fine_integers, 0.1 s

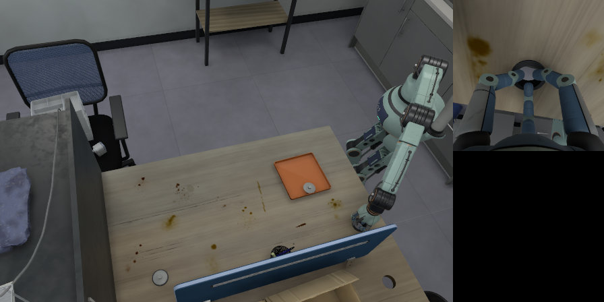R 246 616 762, 0 0 -100, 13 -99 0, 18, tips 0 -16 145, 14 8 145, -15 9 145. Base. Camera 888 1329 2262, 0 -57 -82, -99 -8 6
24567,61570,76225,-31352,-1993,46,1764,0,-1636,14488,1424,847,14537,-1511,890,14513,0,0,0

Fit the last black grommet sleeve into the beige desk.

24488,61505,74325,-31369,-1996,67,2470,0,-1949,14688,1715,1013,14660,-1753,1038,14640,0,-1,0
